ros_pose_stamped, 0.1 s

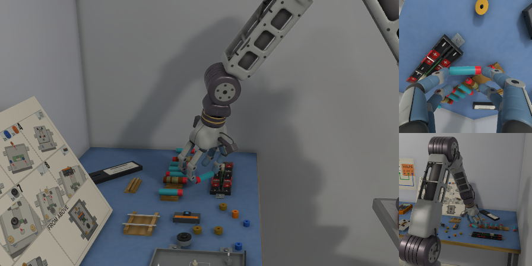R 837 -147 62, 22 -24 -95, 67 74 -3, 58, tips 19 -37 147, 18 37 147, -18 33 146, -18 -34 146. Base. Camera 745 833 492, 9 -94 -32, -100 -9 0
pose: {position: {x: 0.8367, y: -0.1467, z: 0.0617}, orientation: {x: 0.353, y: 0.921, z: -0.072, w: 0.148}}
gripper: {position: 0.0578}
thumb: {thumb_x: 0.0185, thumb_y: -0.0368, thumb_z: 0.1468}
index: {index_x: 0.0184, index_y: 0.0370, index_z: 0.1467}
middle: {middle_x: -0.0184, middle_y: 0.0333, middle_z: 0.1461}
ring: {ring_x: -0.0184, ring_y: -0.0335, ring_z: 0.1464}
base: {forward: 0.0000, left: 0.0000, turn_left: 0.000}

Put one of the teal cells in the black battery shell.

pose: {position: {x: 0.8325, y: -0.1655, z: 0.0615}, orientation: {x: 0.280, y: 0.949, z: -0.056, w: 0.132}}
gripper: {position: 0.0411}
thumb: {thumb_x: 0.0185, thumb_y: -0.0288, thumb_z: 0.1448}
index: {index_x: 0.0184, index_y: 0.0250, index_z: 0.1447}
middle: {middle_x: -0.0184, middle_y: 0.0243, middle_z: 0.1441}
ring: {ring_x: -0.0184, ring_y: -0.0246, ring_z: 0.1444}
base: {forward: 0.0001, left: 0.0000, turn_left: 0.000}
